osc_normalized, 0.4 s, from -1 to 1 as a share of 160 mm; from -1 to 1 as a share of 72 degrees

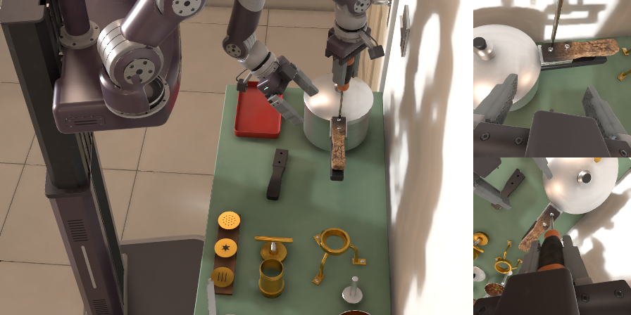R 516 -45 298, 0 0 -100, 77 63 0, 30. L 435 -11 177, 66 -35 -67, -47 -88 -1, 94. Base. Camera 185 -1315 1534, 4 65 -76, 100 -9 -2

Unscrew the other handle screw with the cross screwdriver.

[-0.010, 0.001, 0.006, 0.001, -0.001, -0.686, 0.56, 0.000, 0.000, 0.000, 0.000, 0.000, 0.000, -1.00, 0.000, 0.000, 0.000]
